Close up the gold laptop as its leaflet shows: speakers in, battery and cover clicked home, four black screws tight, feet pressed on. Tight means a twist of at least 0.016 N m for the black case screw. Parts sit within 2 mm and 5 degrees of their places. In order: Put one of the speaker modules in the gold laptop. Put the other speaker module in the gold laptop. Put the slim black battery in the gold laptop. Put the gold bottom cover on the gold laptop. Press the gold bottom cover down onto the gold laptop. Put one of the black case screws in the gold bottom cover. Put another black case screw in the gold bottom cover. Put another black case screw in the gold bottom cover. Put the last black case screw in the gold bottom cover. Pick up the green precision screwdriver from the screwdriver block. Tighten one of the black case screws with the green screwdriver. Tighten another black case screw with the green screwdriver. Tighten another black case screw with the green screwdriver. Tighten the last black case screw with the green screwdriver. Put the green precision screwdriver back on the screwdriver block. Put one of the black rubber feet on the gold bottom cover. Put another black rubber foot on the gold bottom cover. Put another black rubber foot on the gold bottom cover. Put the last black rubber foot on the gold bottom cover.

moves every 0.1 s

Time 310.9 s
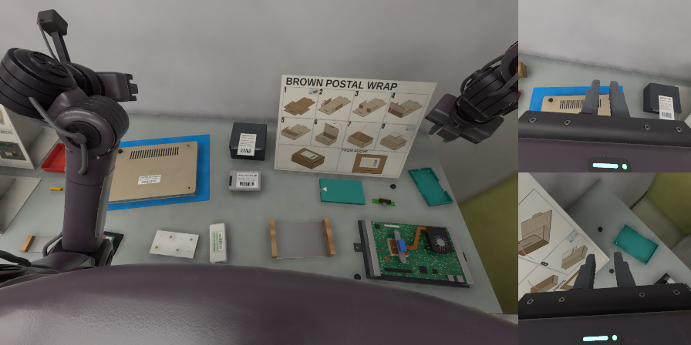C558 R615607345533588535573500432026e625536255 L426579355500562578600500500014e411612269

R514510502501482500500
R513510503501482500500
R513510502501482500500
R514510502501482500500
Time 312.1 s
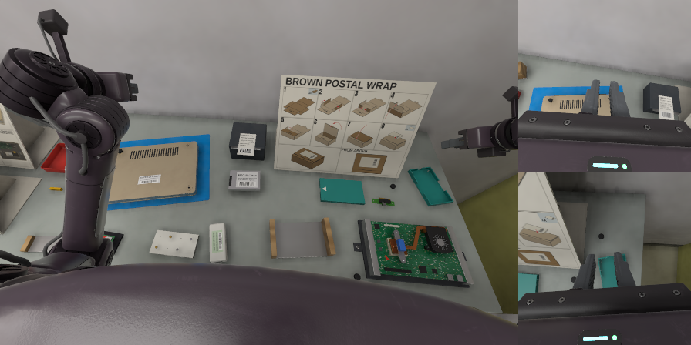C558 R634622349495587550600501509026e629546242 L426579356500562578600500500014e411612270

R507511503501482500500
R506512504501482499500
R504515507501482499500
R501520510500482500500
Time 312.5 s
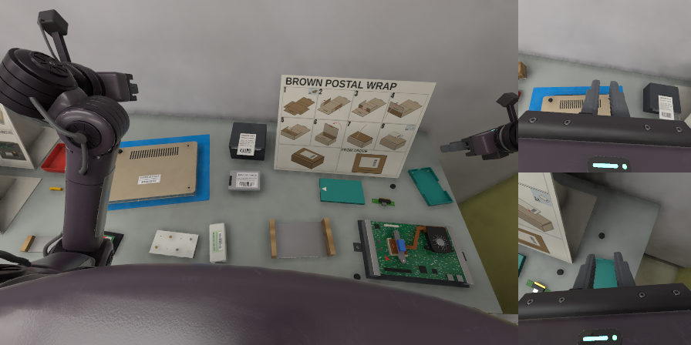C558 R637628352482586547593500537026e627545249 L426579356500562578600500500014e411612270

R497523514500482500500
R493524516500483500500
R491525515500484500500
R490525514500487500500
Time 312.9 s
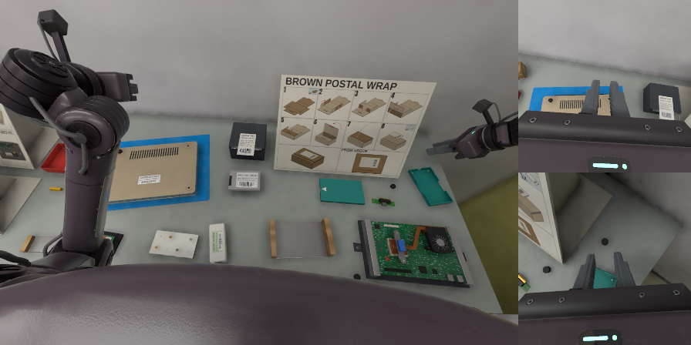C558 R635640358469586540580501560026e621549266 L426579355500562578600500500014e411612269

R490523511500493499500
R491520509
R493514506501500500500
R495508503
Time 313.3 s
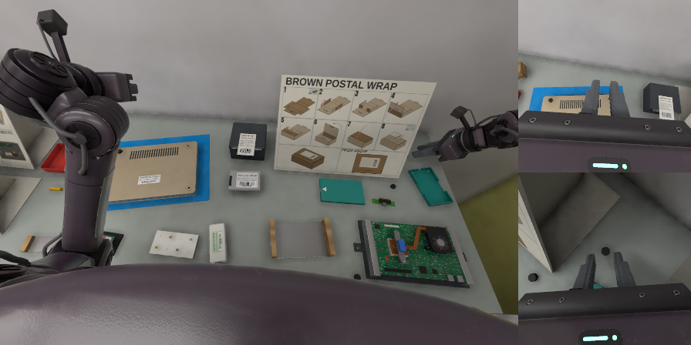C558 R632649363467586538576500565026e616555274 L426579355500562578600500500014e411612269

hold
hold
R499499499
hold
R498500499
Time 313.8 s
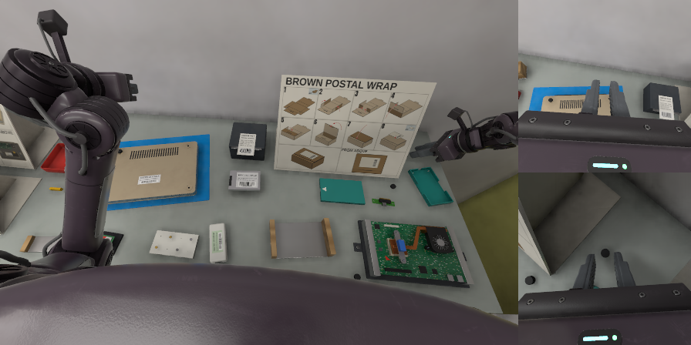C558 R631650364467586538576500565026e616556275 L426579355500562578600500500014e411612269

R496508503
R493517507
R492518508
R494513505
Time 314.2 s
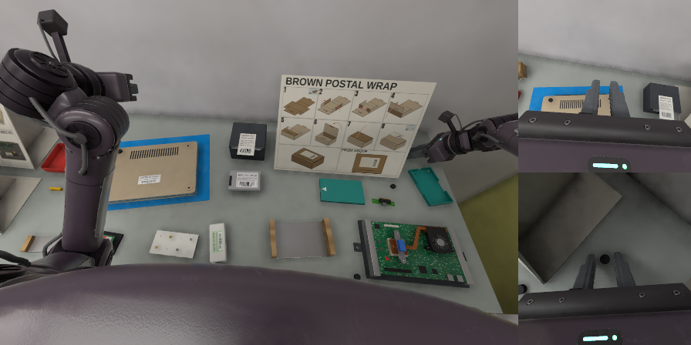C558 R629656366467586538576500565026e612561279 L426579355500562578600500500014e411612269

R497506502
R498500499
hold
hold
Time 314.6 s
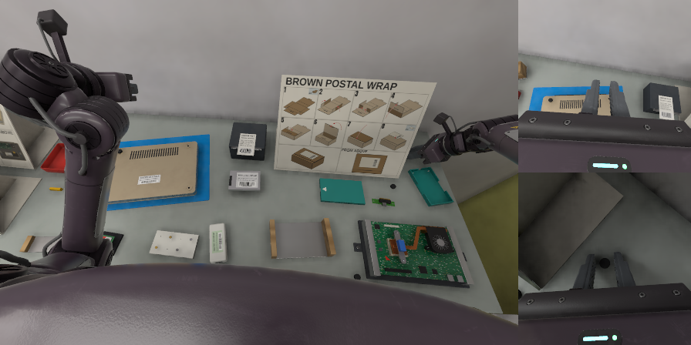C558 R628658367467586538576500565026e611562280 L426579355500562578600500500014e411612269

hold
R499499499500500500474
hold
hold
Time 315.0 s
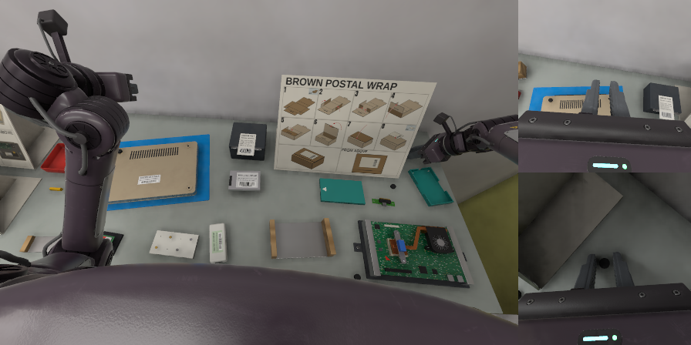C558 R629658367467586538576500565016e611562280 L426579355500562578600500500014e411612269

R499498499
hold
hold
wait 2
R501491495
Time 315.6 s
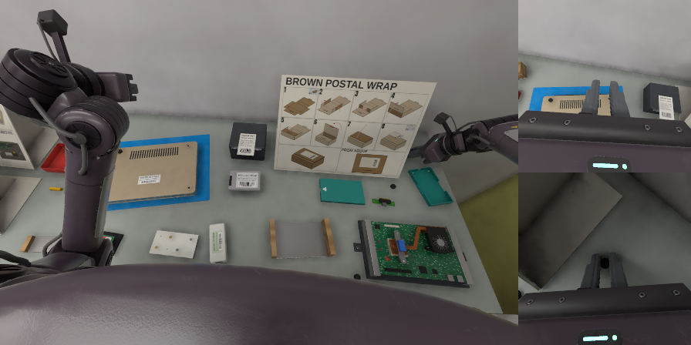C558 R629658367467586538576500565012e611562280 L426579355500562578600500500014e411612269

R504483491
R508476488
R510471486
R512466484
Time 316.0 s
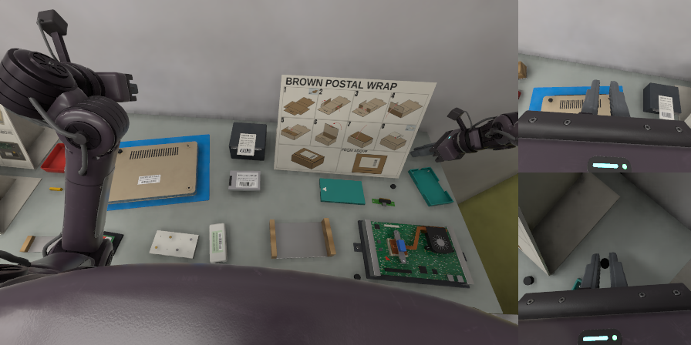C558 R632649363467586539576500565012e617555274 L426579355500562578600500500014e411612269

R510464483500499499500
R500469482500497496500
R487475481500494493500e511487476
R475482481500491490500
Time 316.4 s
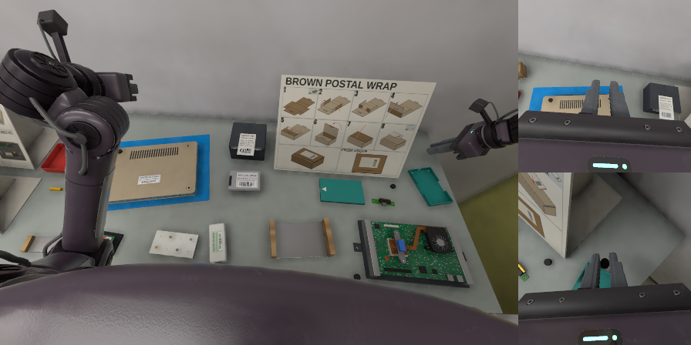C558 R632636356470588538573495569012e623546263 L426579355500562578600500500014e411612269

R467489481500489487500
R463492482500488486500
R463492482500489486500
R463492483500489487500
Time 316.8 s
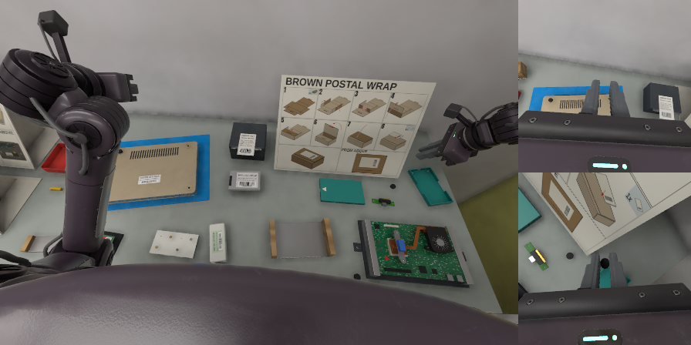C558 R617632348484593534557481580012e626543252 L426579355500562578600500500014e411612269

R463492483500489487500
R463492482500489486500
R464492483501489486500
R467492484501489488500
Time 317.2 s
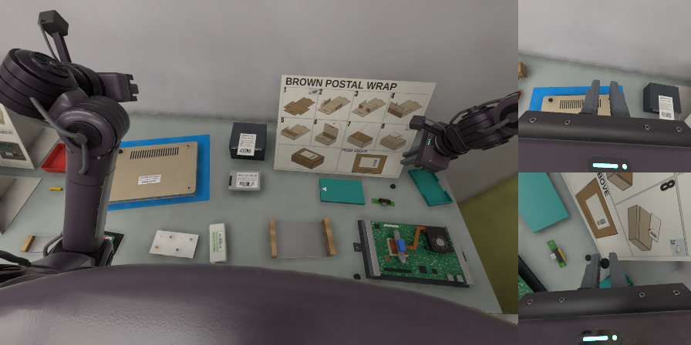C558 R601629341498594533538470588012e627542250 L427579356500562578600500500014e411612269

R471492486500490489500
R478494490500493492500
R485497493500496495500
R492498496500498497500
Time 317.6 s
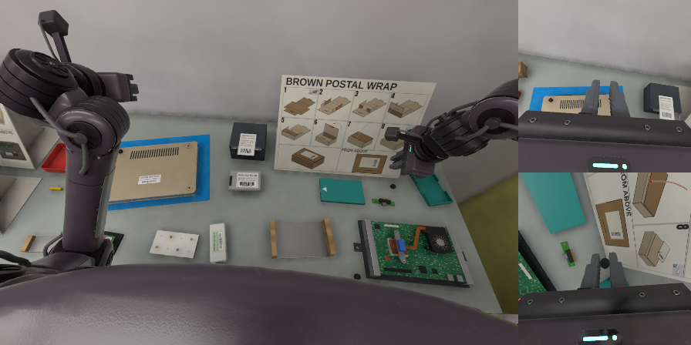C558 R592626336506594534523466591012e626541253 L427579356500562578600500500014e412612269

R497499498
hold
hold
hold
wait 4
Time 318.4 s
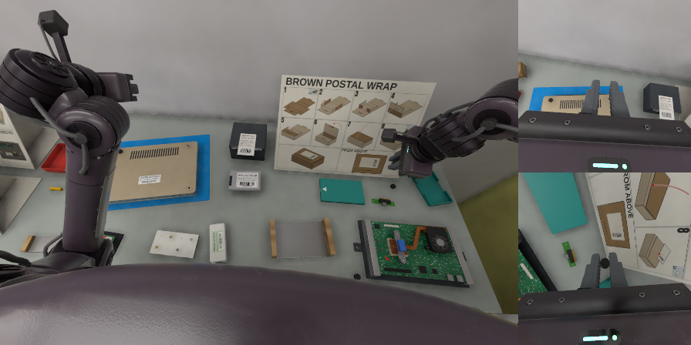C558 R591626336507594534522466591012e626541253 L427579356500562578600500500014e412612269

B500503500
B500510500
R499499500 B500521500
B500533501
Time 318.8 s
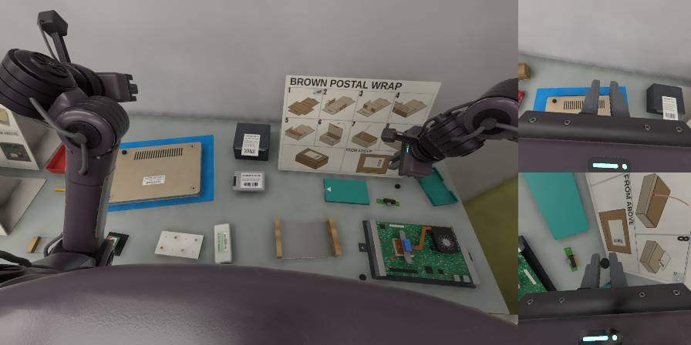C558 R590627336506594534523466591012e626540254 L426579356499562578600501500014e411612269

B500543501
B500550501
B500556501
B500560501
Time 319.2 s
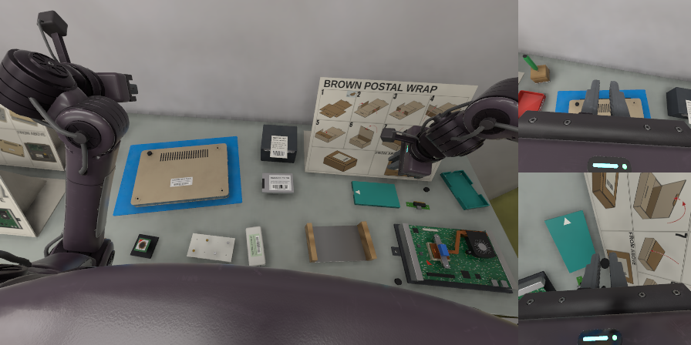C558 R591626336507594534522466591012e629540253 L426579356500562578600500500014e415612269

B500561500
B500561500
B500559501
B500554501
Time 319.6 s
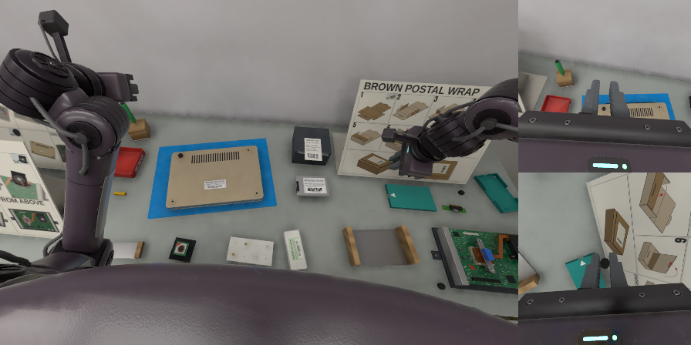C558 R592626336507594534522466591012e630541253 L427579356500562578600500500014e415612269

B500547501
B500539501
B500530501
B500519500
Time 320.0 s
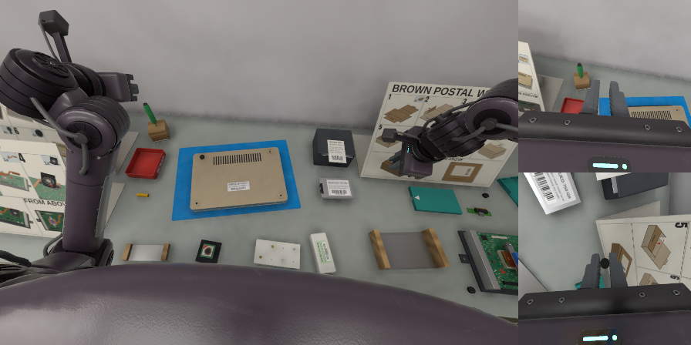C558 R592626336507594534522466591012e628541253 L427579355500562578600500500014e414612269

B500508500
hold
hold
hold
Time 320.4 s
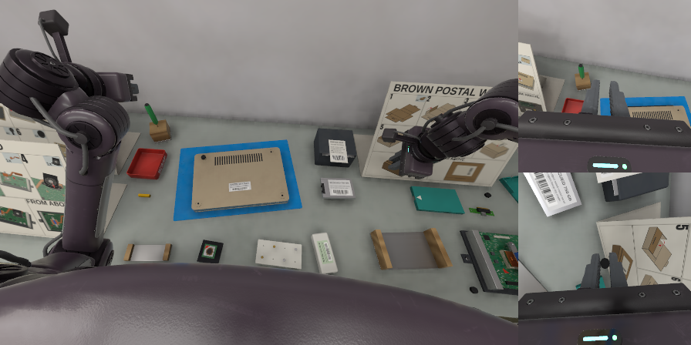C558 R591627336507594534523466591012e625541253 L426579356500562578600500500014e411612270

hold
R497498499
hold
hold
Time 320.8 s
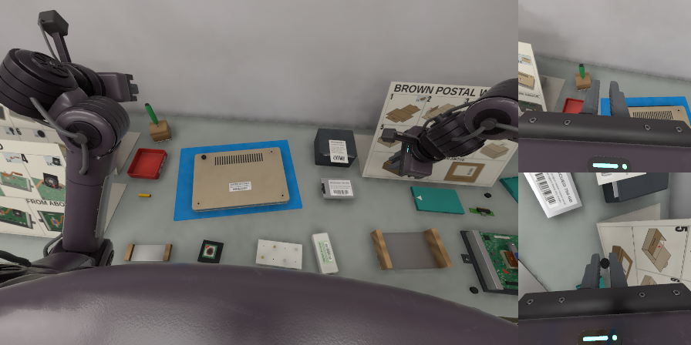C558 R591626336507594534522466591012e626541253 L427579356500562578600500500014e412612269

hold
R483500496499500502500
R464501494499499504500
R453502493498499505500
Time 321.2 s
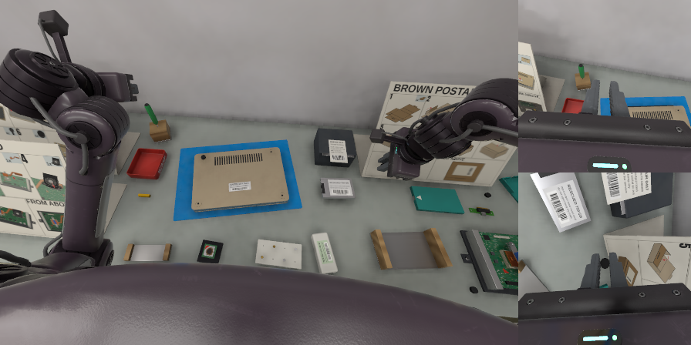C558 R581627335503594533523468592012e625540257 L426579356500562578600500500014e411612270

R448502492498499506500
R446502491498499506500e487494528
R446502491498499507500e484493529
R447502491497499507500
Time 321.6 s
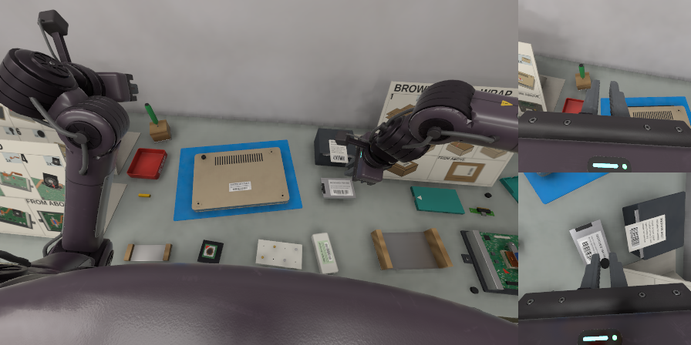C558 R557628331493595529525473593012e620537269 L427579355500562578600500500014e412612269

R447502491497498507500
R446501492498498506500
R447502491498499506500
R447502491498499507500
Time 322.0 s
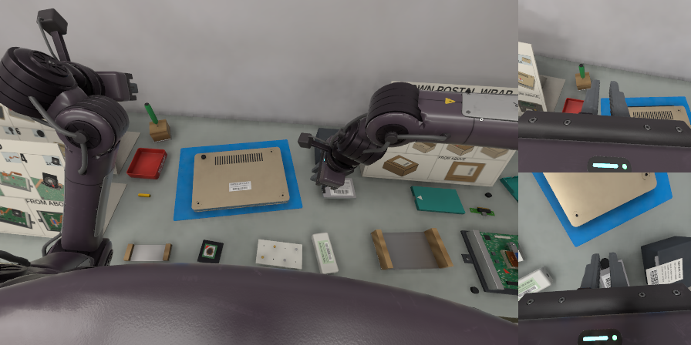C558 R534629328484595525525479595012e610537282 L427579355500562578600500500014e411612270

R447502491498499507500
R447501491498499507500e470504527
R447501491498499507500e469503525
R448502491498499507500
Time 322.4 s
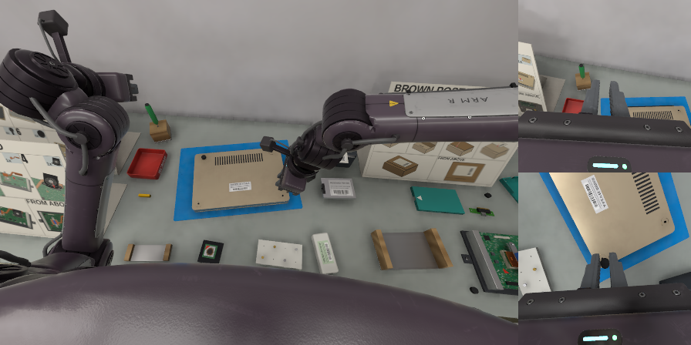C558 R510630324474594521526485596012e598539293 L427579355500562578600500500014e412612269

R448502492498499506500
R448501492498499506500
R448501491498499507500
R448501491498498507500
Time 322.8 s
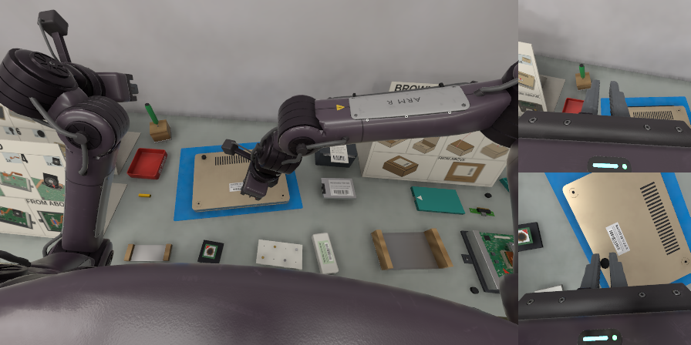C558 R486631321465592518525491596012e583544302 L427579355500562578600500500014e412612269

R448502491498498507500
R448504491498499507500
R451507491498499507500
R460515493498499506500
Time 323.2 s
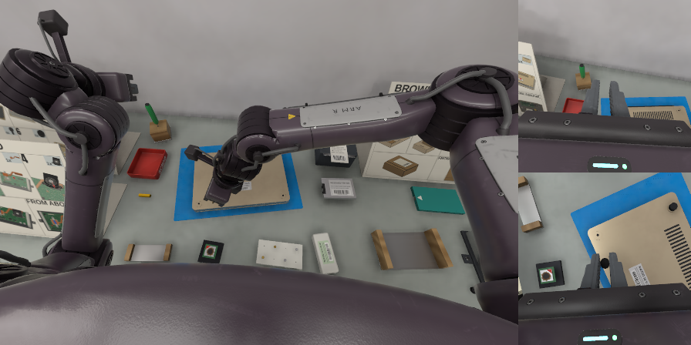C558 R463635318455588513524497597012e568551307 L427579355500562578600500500014e412612269

R471521494499499505500
R482519496499500504500
R491513498499500503500
R497506498
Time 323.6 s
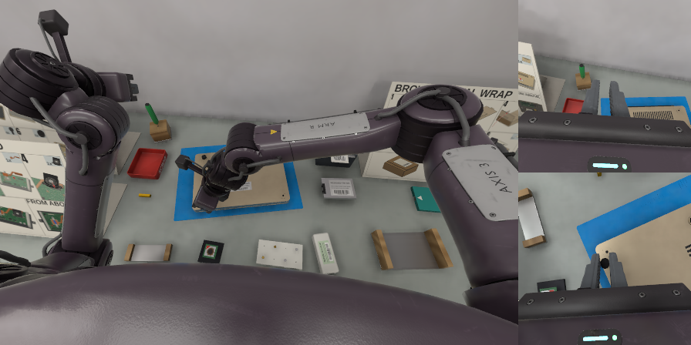C558 R456642317451586511523500597012e561558307 L427579355500562578600500500014e412612269

hold
R502500499
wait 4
R502499499
hold
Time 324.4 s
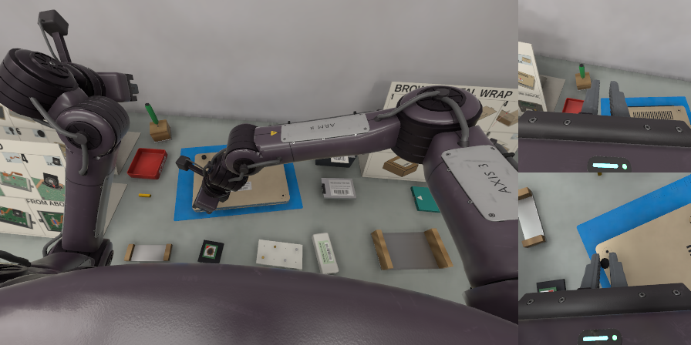C558 R456642317451586511523500597012e561559307 L427579355500562578600500500014e412612269

hold
hold
R496508501
R491516503
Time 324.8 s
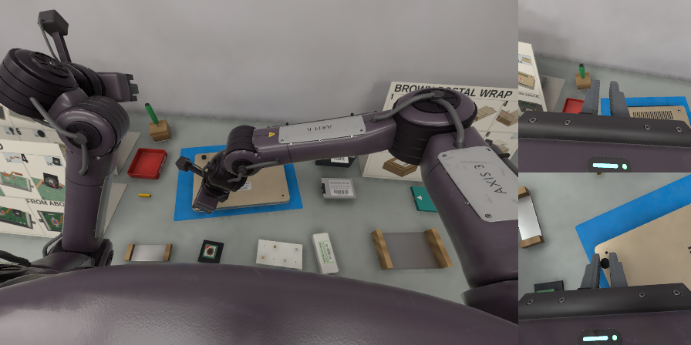C558 R455645317451587511523500597012e560559307 L427579355500562578600500500014e412612269

R489519504
R490517503
R494510501
hold
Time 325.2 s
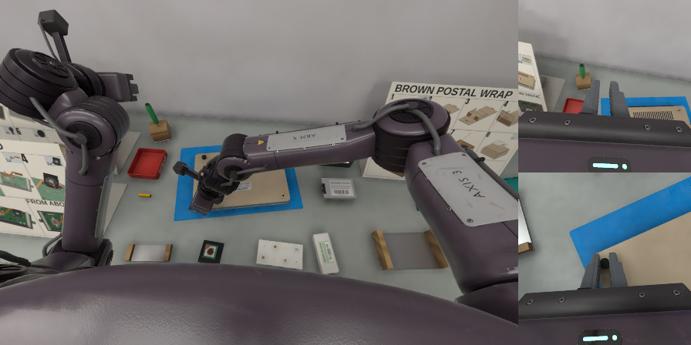C558 R451651319451586511523500597013e555564306 L427579355500562578600500500014e412612269

hold
hold
hold
hold
R501500499
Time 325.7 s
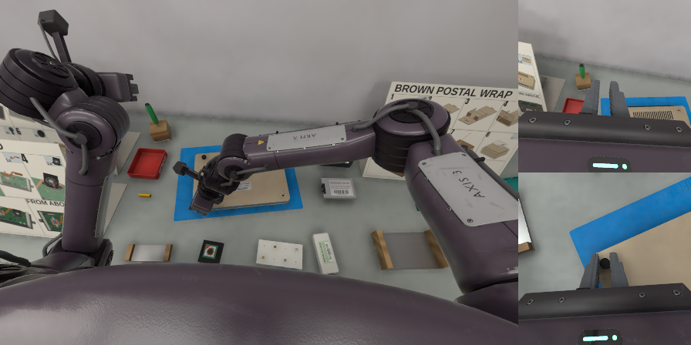C558 R451651319451586511523500597014e555564306 L427579355500562578600500500014e412612269

R501501499
R501504499
R500505498
R501506499
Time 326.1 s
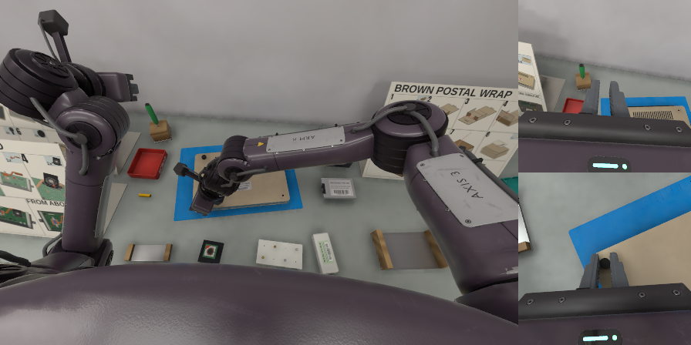C558 R451652319451586512523500597015e555564306 L427579355500562578600500500014e412612269

R501508499
R501508499500500500500
hold
hold
hold
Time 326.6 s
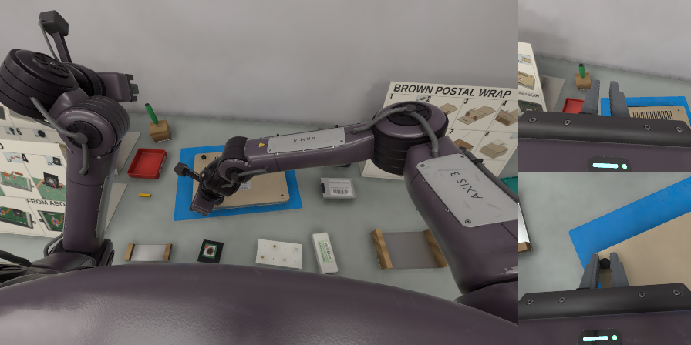C558 R450652319450586512523500597015e555565307 L427579356500562578600500500014e412612270

hold
R501503499e496496501
R501499499e497495501
R501498499
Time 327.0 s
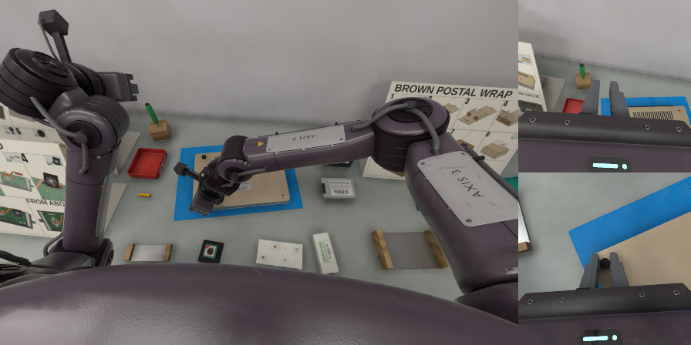C558 R451652319451586512523500597015e555563306 L427579356500562578600500500014e412612269

hold
hold
hold
R501495499
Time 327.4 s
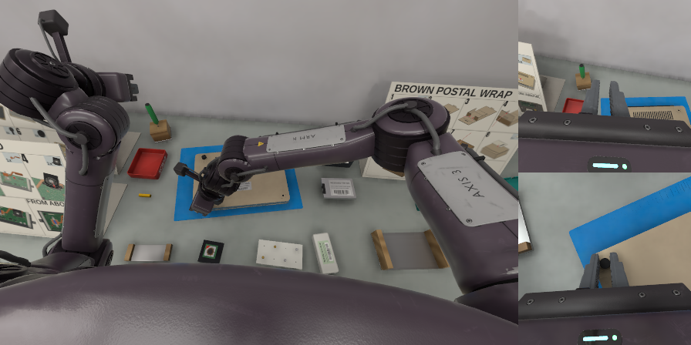C558 R451652319451586512523500597015e555563306 L427579355500562578600500500014e412612269

R501492499
R501494499
hold
R501502499
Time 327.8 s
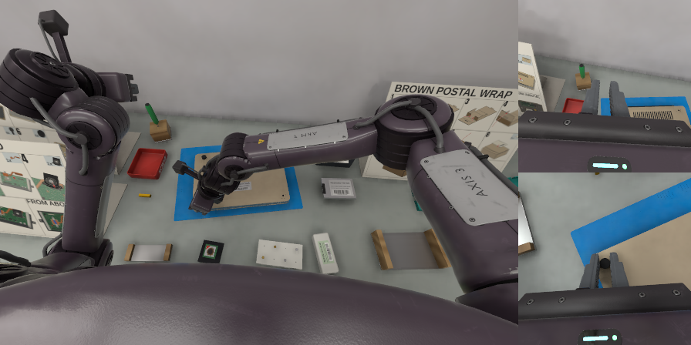C558 R451650319451586512523500597015e555562307 L427579355500562578600500500014e412612269

R501506499
R500507499
R500507499
R501507499
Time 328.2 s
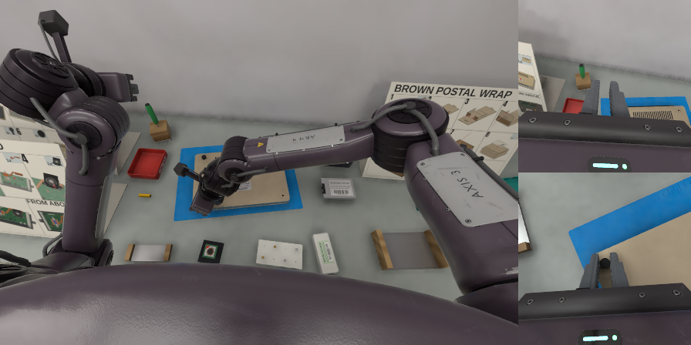C558 R451652319450586512523500597015e555564307 L427579355500562578600500500014e412612269

R502509498
hold
R502510499
hold
hold
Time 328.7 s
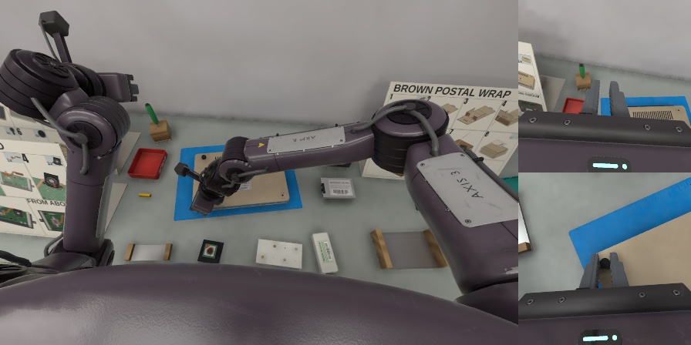C558 R450652320449585512523500597015e555564307 L427579356500562578600500500014e412612270

R502504498
R502499498
R502498498
hold
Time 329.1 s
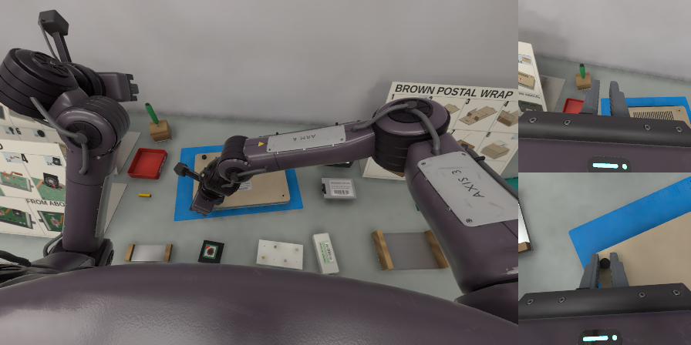C558 R451652319451586512523500597015e555563306 L427579355500562578600500500014e412612269

hold
R501499499
hold
hold
R501495499
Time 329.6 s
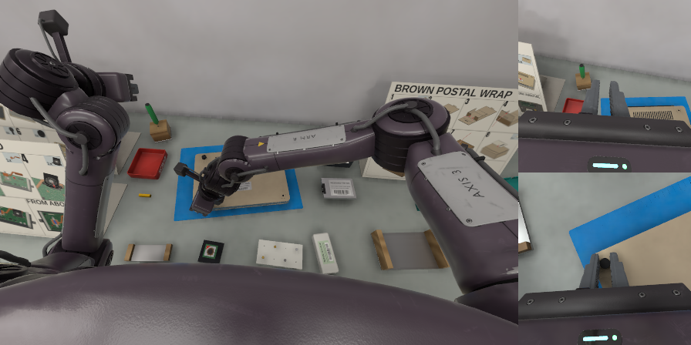C558 R451652319451586512523500597015e555563306 L427579355500562578600500500014e412612269

R501492499
R501494499
hold
R500502499
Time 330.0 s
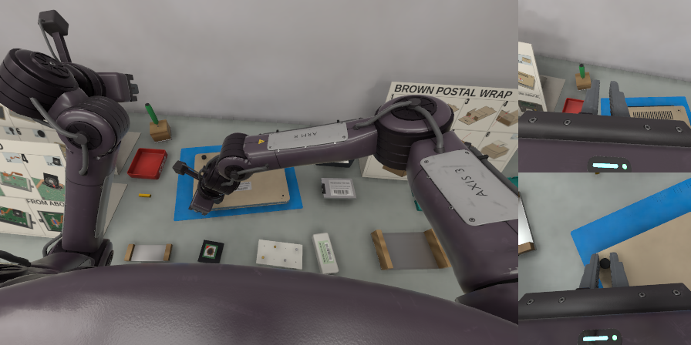C558 R451650319451586512523500597015e555562307 L427579355500562578600500500014e412612269

R500506499
R501507499
R501507499
R501508499
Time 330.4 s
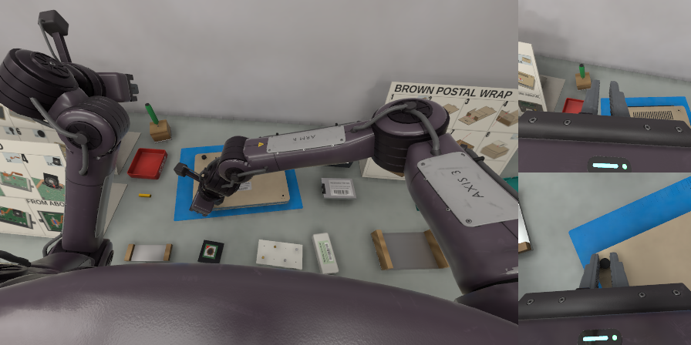C558 R451652319450586512523500597015e555564306 L427579355500562578600500500014e412612269

R501510499
R501511499
hold
hold
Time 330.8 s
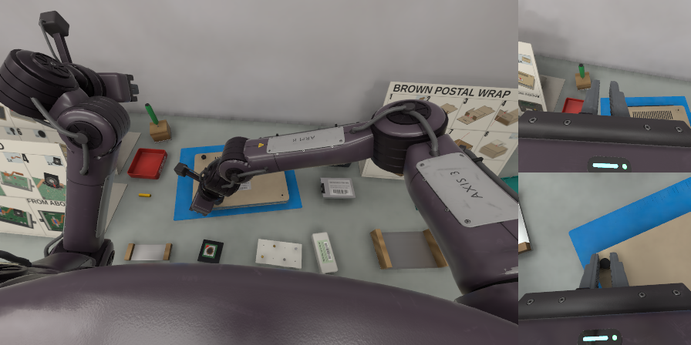C558 R450652320450585512523500597015e554564307 L427579356500562578600500500014e412612270

hold
hold
R502505499
R502499499
R501498498
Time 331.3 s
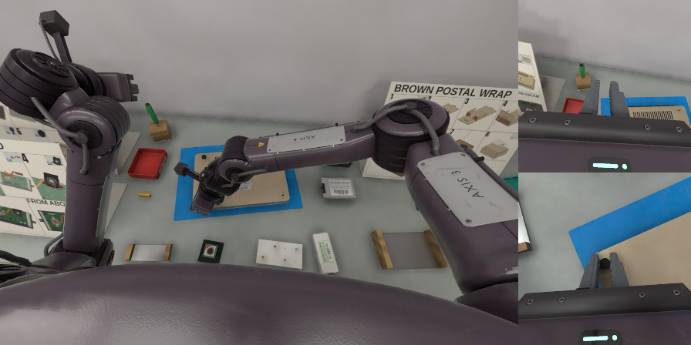C558 R451652319450586512523500597015e555564307 L427579356500562578600500500014e412612270

R501498498
hold
hold
hold
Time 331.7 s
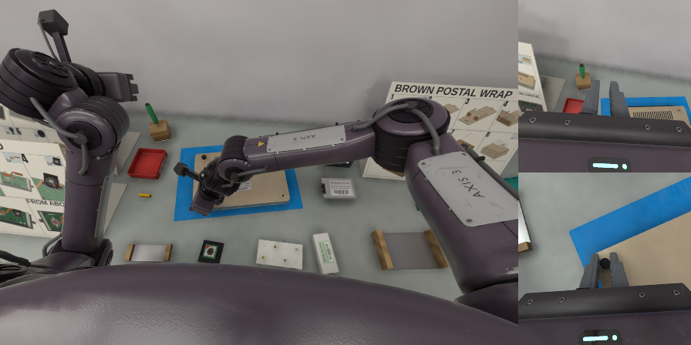C558 R451652319451586512523500597015e555563306 L427579355500562578600500500014e412612269

hold
R501496499
R501492499
R501493499
R501498499
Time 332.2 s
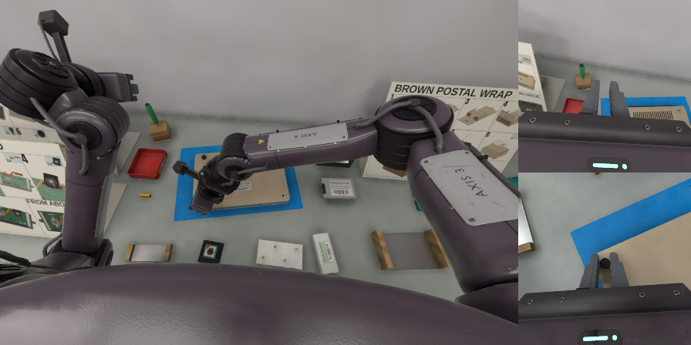C558 R451650319451586512523500597015e555562307 L427579355500562578600500500014e412612269

R500503499
R500506500
R501507499
R501508499
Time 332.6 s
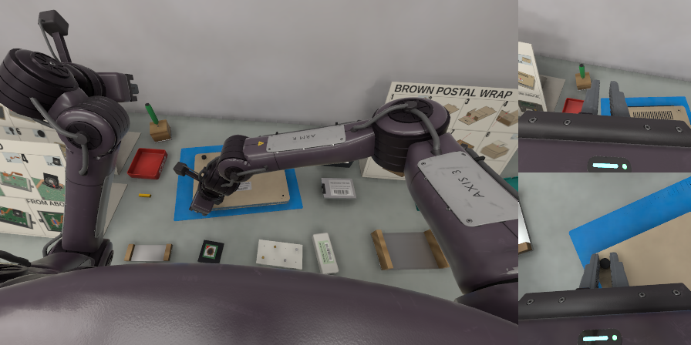C558 R451652319451586512523500597015e555564306 L427579355500562578600500500014e412612269

R501509499
R501512499
hold
hold
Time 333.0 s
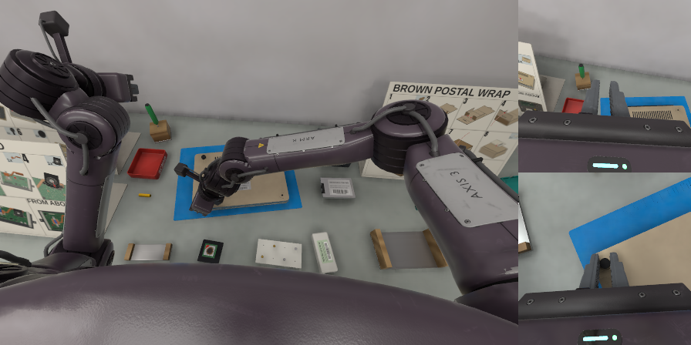C558 R450653320449585512523500597015e554564307 L427579356500562578600500500014e412613270

hold
hold
hold
R502509499
R502505499
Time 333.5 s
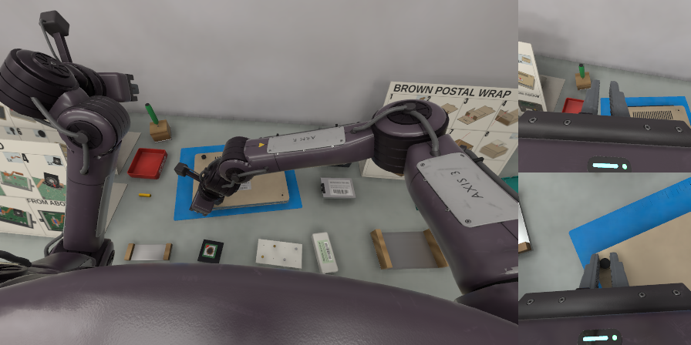C558 R450652319450586512523500597015e555564307 L427579356500562578600500500014e412612270

R501502499
R501499499
R501498498
R501498498
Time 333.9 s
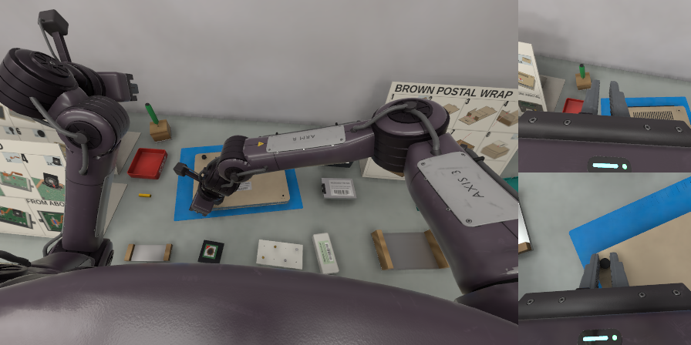C558 R451652319451586512523500597015e555564306 L427579355500562578600500500014e412612269

hold
hold
hold
R501494499
R501489499
